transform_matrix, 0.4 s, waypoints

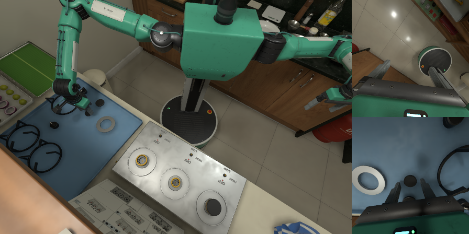R 319 -650 41, 0 0 -100, -31 -95 0, 54. L 312 504 245, 0 0 -100, 0 -100 0, 110. Base. Camera 727 -186 833, -46 4 -89, -6 100 7
right matrix: 0.950 -0.312 -0.005 0.319 -0.312 -0.950 -0.003 -0.650 -0.004 0.004 -1.000 0.041; gripper: 0.054
left matrix: 1.000 0.000 -0.002 0.312 0.000 -1.000 0.001 0.504 -0.002 -0.001 -1.000 0.245; gripper: 0.110
base: 0.000 0.000 0.000

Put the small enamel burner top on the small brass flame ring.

right matrix: 0.950 -0.313 -0.004 0.318 -0.313 -0.950 -0.003 -0.649 -0.003 0.004 -1.000 0.023
base: 0.000 0.000 0.001
